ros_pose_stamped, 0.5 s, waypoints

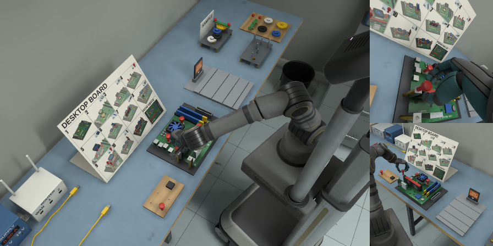R 343 371 123, 0 0 -100, 96 -26 0, 23, tips 6 22 104, 20 57 105, 6 58 105. Base. Camera -177 807 1157, 45 -41 -79, -67 -74 0
pose: {position: {x: 0.3430, y: 0.3708, z: 0.1227}, orientation: {x: 0.795, y: 0.607, z: -0.002, w: 0.000}}
gripper: {position: 0.0232}
thumb: {thumb_x: 0.0064, thumb_y: 0.0216, thumb_z: 0.1035}
index: {index_x: 0.0203, index_y: 0.0567, index_z: 0.1047}
middle: {middle_x: 0.0059, middle_y: 0.0581, middle_z: 0.1050}
base: {forward: 0.0000, left: 0.0000, turn_left: 0.000}

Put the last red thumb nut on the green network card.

pose: {position: {x: 0.3347, y: 0.3842, z: 0.1536}, orientation: {x: 0.755, y: 0.656, z: -0.002, w: 0.002}}
gripper: {position: 0.0287}
thumb: {thumb_x: 0.0120, thumb_y: 0.0191, thumb_z: 0.1044}
index: {index_x: 0.0203, index_y: 0.0593, index_z: 0.1056}
middle: {middle_x: 0.0049, middle_y: 0.0598, middle_z: 0.1050}
base: {forward: 0.0000, left: 0.0001, turn_left: 0.000}
